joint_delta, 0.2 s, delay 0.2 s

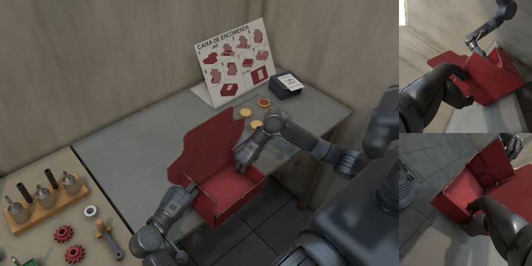R joints 30 23 -27 97 61 -87 -64, 447 -111 877, 20 -3 -98, -8 100 -5, 5, tips 14 35 124, 23 55 124, 6 54 123, -10 43 55, -22 42 51. L joints 6 23 7 106 94 -74 -80, 426 168 963, 45 -55 -70, -4 77 -63, 48, tips 15 -16 124, 23 -77 125, 6 -80 125, -10 -40 66, -21 -39 59. Torso joints 350. Base. Camera -52 499 1838, 55 -44 -71, -62 -78 0

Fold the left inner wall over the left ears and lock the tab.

R497500496495498502493495t503517494i499495498m500496498r500500502l500500500 L559506391539373508575504t500501500i501496501m500500500r500500500l499500500 B500500500
